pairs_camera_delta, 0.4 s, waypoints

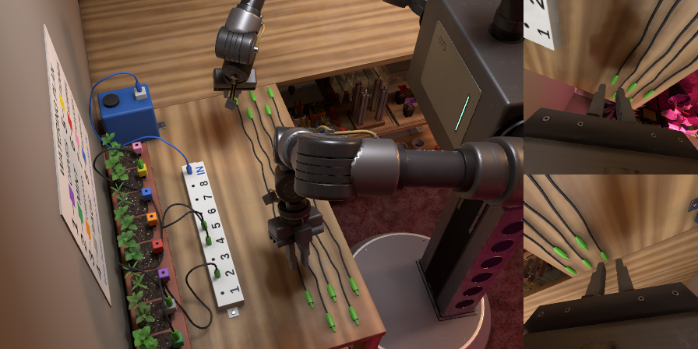R -85 -228 1565, -14 23 96, -99 4 -16, 19. L 82 195 1238, 10 88 47, 90 -27 33, 19. Camera 1196, -1 -61 -79

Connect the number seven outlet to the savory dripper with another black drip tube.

R: position x=+14 y=+8 z=+49 rotation rx=+14.6 ry=-1.7 rz=-8.1 | L: position x=+15 y=+37 z=+25 rotation rx=-10.5 ry=+13.1 rz=-0.6
